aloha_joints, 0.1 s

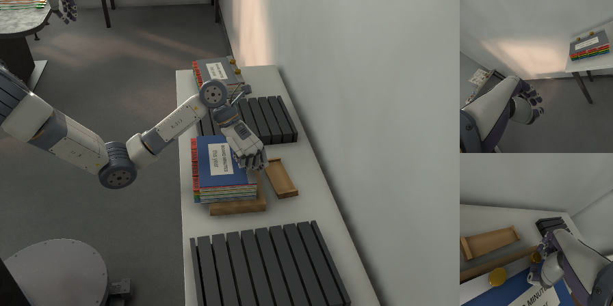R joints 30 6 25 96 -43 -101 46, 506 -518 96, 0 -3 -100, 0 -100 3, 16, tips 16 25 107, 17 68 108, 7 43 69, -10 40 60, -21 39 54. L joints 44 64 -23 131 53 -89 46, 499 290 283, 17 0 -99, -99 0 -17, 10, tips 15 -35 124, 21 -59 126, 4 -60 125, -12 -60 121, -28 -62 109. Torso joints 650. Base. Camera -105 -1003 818, 56 51 -65, 68 -74 0
[0.763, 1.109, -0.409, 2.292, 0.924, -1.560, 0.808, 0.10, 0.015, -0.035, 0.124, 0.021, -0.059, 0.126, 0.004, -0.060, 0.125, -0.012, -0.060, 0.121, -0.028, -0.062, 0.109, 0.528, 0.113, 0.443, 1.670, -0.744, -1.768, 0.798, 0.17, 0.016, 0.025, 0.107, 0.017, 0.068, 0.108, 0.007, 0.043, 0.069, -0.010, 0.040, 0.060, -0.021, 0.039, 0.054, 0.650, 0.000, 0.000, 0.000]

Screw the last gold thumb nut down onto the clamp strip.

[0.764, 1.107, -0.411, 2.293, 0.921, -1.561, 0.809, 0.11, 0.015, -0.034, 0.124, 0.021, -0.059, 0.126, 0.004, -0.060, 0.125, -0.012, -0.060, 0.121, -0.028, -0.063, 0.109, 0.388, 0.212, 0.453, 1.812, -0.356, -1.663, 0.457, 0.17, 0.017, 0.025, 0.106, 0.017, 0.068, 0.108, 0.007, 0.044, 0.072, -0.010, 0.040, 0.064, -0.022, 0.039, 0.056, 0.650, 0.000, 0.000, 0.000]
